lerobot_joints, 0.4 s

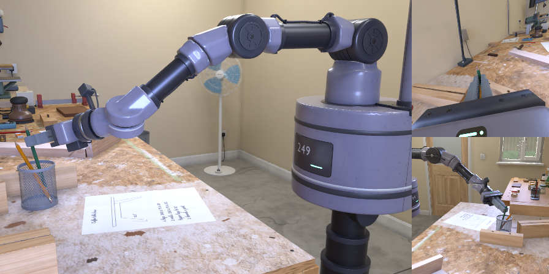R joints 2 83 45 -121 51 115, 820 -207 151, 67 -69 -28, -72 -69 0, 7. Torso joints 261. Camera 863 793 368, -43 -87 -22, -90 44 0
{"j1.pos": 2.5, "j2.pos": 82.7, "j3.pos": 45.4, "j4.pos": -121.3, "j5.pos": 51.3, "j6.pos": 115.2, "grip.pos": 6, "t1.pos": 260.8}

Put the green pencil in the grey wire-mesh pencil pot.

{"j1.pos": 2.2, "j2.pos": 84.2, "j3.pos": 45.1, "j4.pos": -122.6, "j5.pos": 52.0, "j6.pos": 116.6, "grip.pos": 26, "t1.pos": 260.8}
